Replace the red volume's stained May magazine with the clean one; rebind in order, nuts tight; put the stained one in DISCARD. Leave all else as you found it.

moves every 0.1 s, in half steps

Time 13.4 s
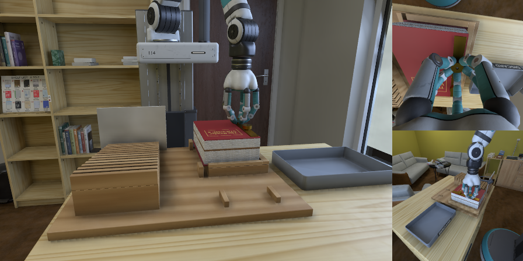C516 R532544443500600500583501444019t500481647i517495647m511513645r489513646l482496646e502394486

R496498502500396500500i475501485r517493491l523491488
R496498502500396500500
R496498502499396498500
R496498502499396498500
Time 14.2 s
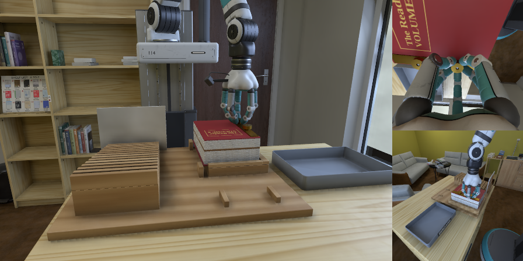C516 R532544443500600500556500583019t500482646i517495647m511514645r490514646l482495646e502394486

R497496499499396498500
R497498499500396500500t500513493i481503490m490492493r512494494l518500491
R497498499500396500500t500504498i493500497m496497498r504498498l507498497
R497498499500402500500t500499500i500499500m501500500r500500499l500499500
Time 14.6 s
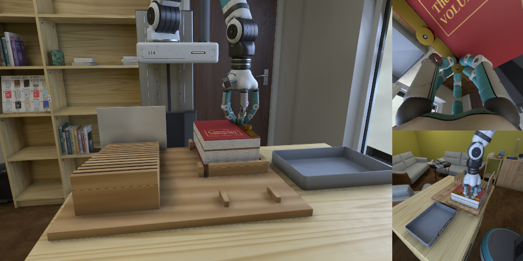C516 R532544443500600501481499598021t500482646i518496647m511514646r489515646l481496647e501394486

R498498501499468498500i500499500r500500499l500499500
R500498500497550499500t500499500i501499500m501500500r501501500l500499500
R498498501498594501500t500499500m500501500l500498500
R498498501500606500500t500497499i503498499m500503499r499502499l498497499
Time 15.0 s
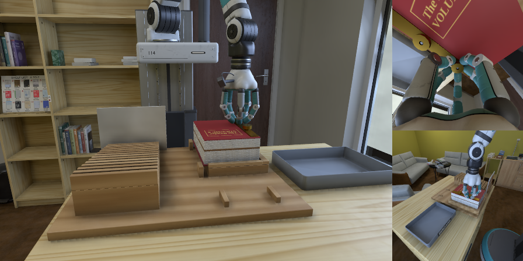C516 R532544443500600500518500598025t500479647i519495647m514515646r489517646l480495647e501394486

R498498501500606500500t500496500i503498499m500504499r498502499l497497499
R498498501500606500500t500497500i503499500r497502499l497499500
R499498503500606500500t500499500m501501500r498501500
R497498503500604500500i502499500l499500500
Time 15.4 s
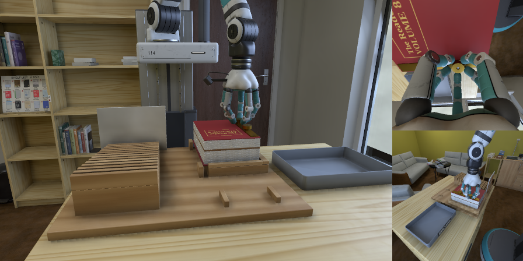C516 R532544443500600500583500556030t500477646i522494647m514518645r486519645l477493647e502394486

R497498503500604500500i501499500m500500501r500500501
R498498501500606500500t500499500m500501501
R498498501500606500500r500500501
R498498501500604500500l500499500
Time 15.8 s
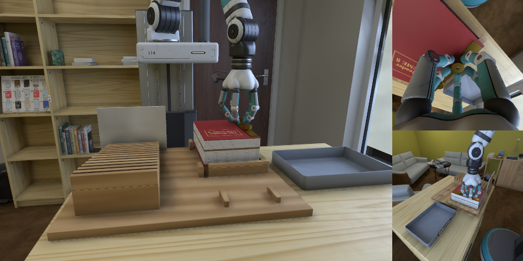C516 R532544443499600500599501489031t500476646i523493647m514519646r486519646l477493646e502394486

R496498502499604498500
R496498502499606498500
R497498503500606500500
R499498503500604500500
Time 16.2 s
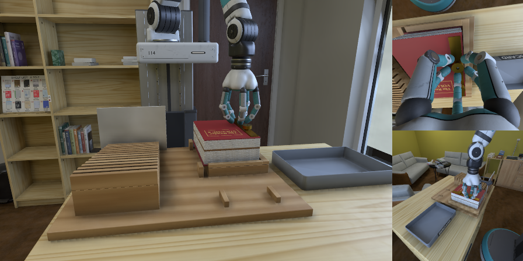C516 R532544443500600500554500416031t500476646i523493647m514519646r486519647l477492646e502394486

R498498501500604500500
R498498501500606500500
R498498501500606500500
R497498503500604500500
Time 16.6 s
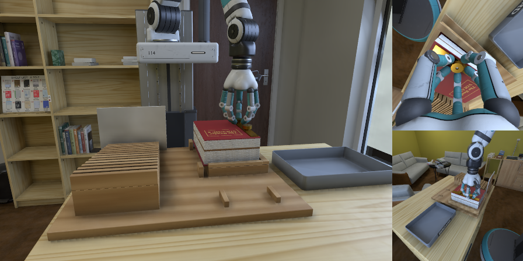C516 R532544443499600500477500403031t500476646i523493647m514519646r486519647l477492646e502394486

R497498503500604500500
R498498501499606498500
R498498501499606498500
R496498502500604500500
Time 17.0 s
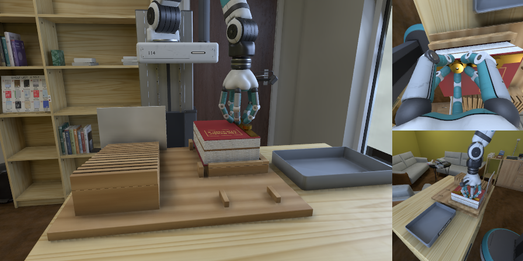C516 R532544443500600500414500448031t500476646i523493647m514519646r486519647l477492646e501394486

R496498502500604500500
R499498503500606500500
R499498503500606500500
R498498501500604500500t500503500i497501500m499498500r502497500l503501500
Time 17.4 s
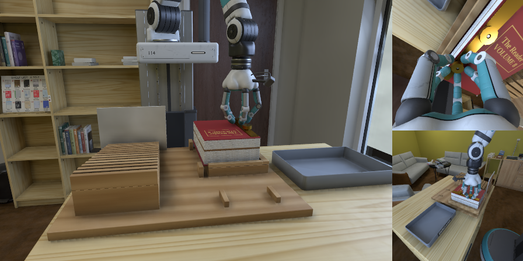C516 R532544443500600500403500525031t500476646i523493647m514519646r486519647l477492646e501394486

R496498502500604500500t500504500i495501500m498497500r503496500l504502500
R496498502500586500500t500504500i495502500m498497500r503496500l504502500
R499498503500544500500t500504500i495502500m497497500r503496500l505502500
Rt500504501i495502500m497496501r501499500l500499500
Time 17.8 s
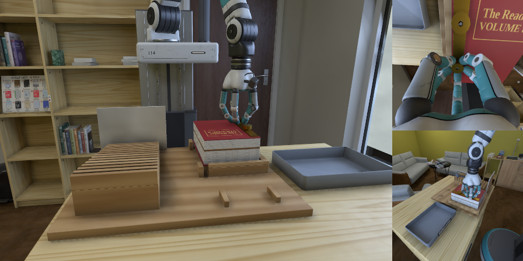C516 R532544443500600500426500568024t500480646i519494647m512516646r488516647l480494647e501394486

Rt500504500i499500499m500501500
Rt500502499i494502497m497496498r504494497l506501498
R498500501500480500500t500507495i487504492m492489492r509487492l514504493
R496498502500438500500t500510494i482506490m489485490r512483489l518506491
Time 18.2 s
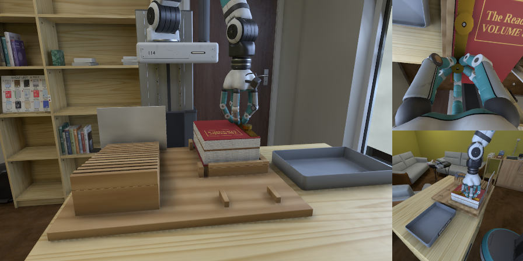C516 R532544443500600501423500563022t500482646i518495647m511516647r489515647l482493647e501394485

R496498502500406500500t500508495i485504492m491488492r510486491l513506493
R498496501499396498500m492490493r510488492
R498496501499396498500t500509495i484504491m491488492r511487490l514508492
R498496501500396500500t500510494i483504490m490487491r512485489l515508491
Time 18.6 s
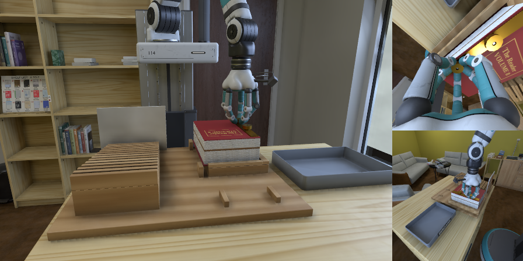C516 R532544443500600501400500494020t500482646i517495647m511515646r489515647l482493646e501394485

R498496501500394500500
R498496501499394498500
R498496501499396498500t500510495r512486490l515509491
R498496501500396500500
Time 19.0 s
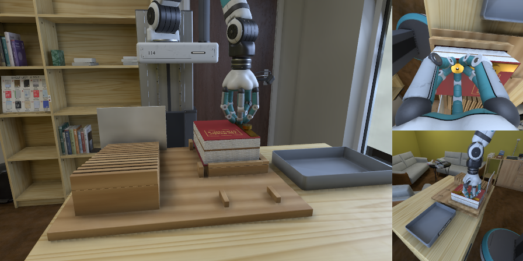C516 R532544443500600501442500419020t500482646i517495646m511514646r489515647l482493646e502394486

R498496501500394500500
R498496501499394498500
R498496501499396498500
R498496501500396500500
